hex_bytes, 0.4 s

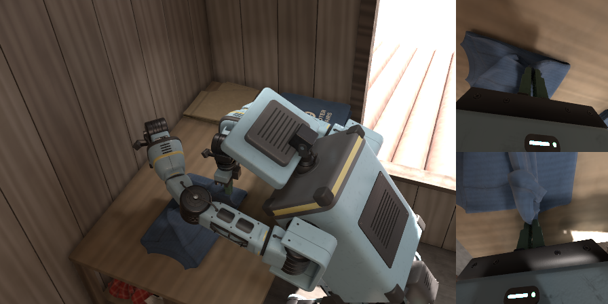R -94 1249 1185, -1 100 1, 38 0 93, 4. L -322 1247 1280, -1 100 0, 37 1 93, 6. Base. Camera 1402, -5 67 74, 100 8 0

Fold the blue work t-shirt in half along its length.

800800800800800800FC4800800800800800800F7E7CF9B3865
